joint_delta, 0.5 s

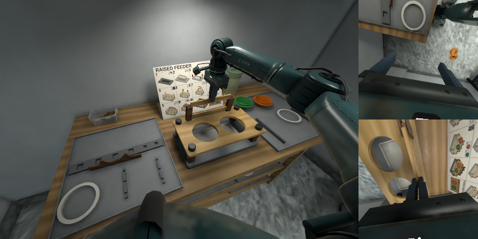R joints 88 31 -79 61 -96 99 -71, 593 -247 204, -1 0 -100, 98 18 -1, 5. L joints 110 104 -81 131 106 -114 131, 242 413 278, 1 0 -100, -98 -18 -1, 110. Torso joints 400. Base. Head -10 42. Camera 112 -14 534, 73 -12 -67, -17 -99 0

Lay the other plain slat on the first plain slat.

R487502497504496487501495 B500500500
